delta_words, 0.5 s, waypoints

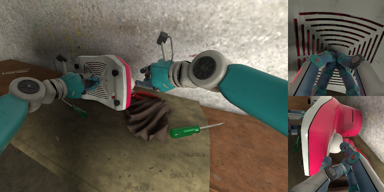R -4 173 398, -63 34 70, 69 66 30, 0, tips 0 21 112, 18 0 130, 0 25 131, -20 0 131. L -181 226 477, 51 21 84, 54 -84 -12, 0, tips 0 7 124, 7 0 124, 0 -6 125, -7 0 125. Head 26 31. Camera 326, 0 52 85, 100 0 0

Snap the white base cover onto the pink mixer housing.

R right 8 tipaway 0t500502499i500500500m500496499r502500499 L right 8 down 1 away 12 tipaway 0t500494497i492500496m500508495r508500496
